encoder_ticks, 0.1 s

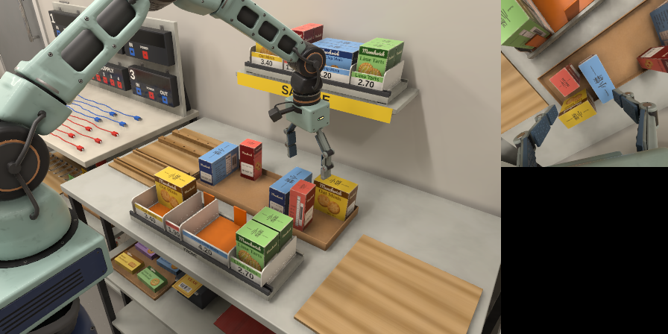R joints 1 51 -23 77 23 49 -11, 640 -166 162, 12 -4 -99, 32 95 0, 119. Torso joints 436. Base. Camera -111 -559 665, 67 52 -52, 61 -79 -1
2064,2633,1791,2925,2312,2602,1926,119,436,0,0,2048

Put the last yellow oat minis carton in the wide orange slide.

2142,2685,1835,2817,2302,2630,1806,119,436,0,0,2048
